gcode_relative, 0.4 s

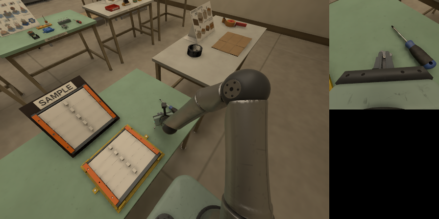R 323 512 33, 41 65 -64, 85 -53 0, 8. Base. Camera -11 197 712, 45 38 -81, 64 -77 0

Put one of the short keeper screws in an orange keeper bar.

G91 G1 X0.2 Y0.2 Z20.3 A0.0 B0.0 C0.0 S0.0
